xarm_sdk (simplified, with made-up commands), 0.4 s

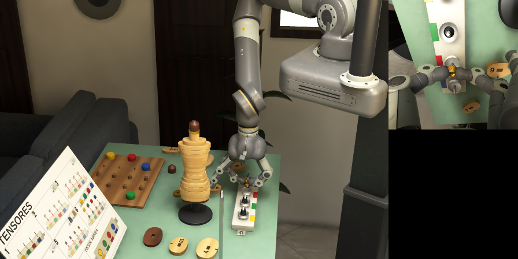R 268 122 62, 0 0 -100, 93 37 0, 9, tips 0 -19 158, 30 100 174, 0 13 160, -30 100 174. Base. Camera -520 1336 981, 56 -69 -45, -78 -63 -1
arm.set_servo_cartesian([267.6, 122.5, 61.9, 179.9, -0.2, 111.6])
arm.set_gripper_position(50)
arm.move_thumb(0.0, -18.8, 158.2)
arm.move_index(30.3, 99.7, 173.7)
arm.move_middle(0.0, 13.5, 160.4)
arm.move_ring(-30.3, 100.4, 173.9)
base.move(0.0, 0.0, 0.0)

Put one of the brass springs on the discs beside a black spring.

arm.set_servo_cartesian([267.7, 122.4, 52.1, 179.9, -0.2, 111.5])
arm.set_gripper_position(0)
arm.move_thumb(0.0, -15.4, 156.7)
arm.move_index(30.3, 99.8, 173.6)
arm.move_middle(0.0, 8.2, 158.0)
arm.move_ring(-30.3, 100.3, 174.0)
base.move(-0.2, 0.0, 0.0)
